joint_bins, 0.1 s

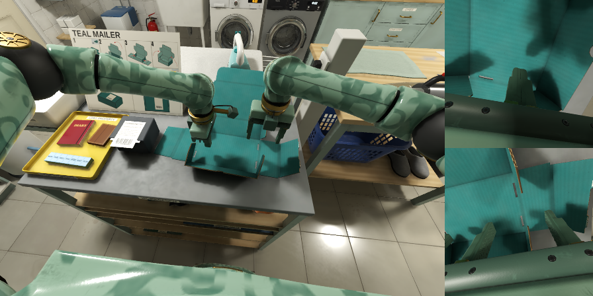R joints 84 22 -86 86 113 -106 102, 507 -80 98, 0 3 -100, -8 -100 -3, 80. L joints 99 23 -114 91 113 -75 -8, 494 97 60, 3 -5 -100, -99 9 -4, 0. Torso joints 358. Base. Head 6 53. Camera 133 8 526, 59 7 -80, 11 -99 0

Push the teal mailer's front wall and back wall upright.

126 115 126 115 125 129 128 211 135 141 127 152 120 131 139 0 128 128 128 128 128 128
